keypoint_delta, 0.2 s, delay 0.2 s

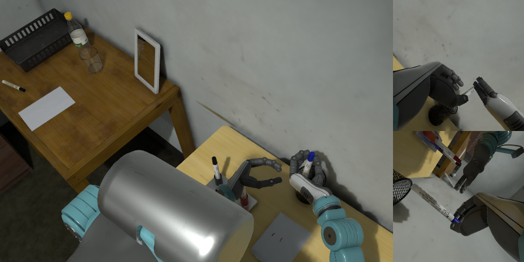R 169 869 560, 37 6 93, -92 -9 37, 9, tips 15 36 124, 21 60 125, 4 60 125. L 77 903 543, 100 0 -10, -10 0 -100, 23, tips 15 -27 124, 21 -66 125, 4 -66 125. Base. Camera 1836, -12 78 62, 99 16 0

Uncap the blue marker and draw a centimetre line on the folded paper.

R473499455487474505504478497t501513496i499492497m500495498 L523503483501501506500501497t500500500 B500500500
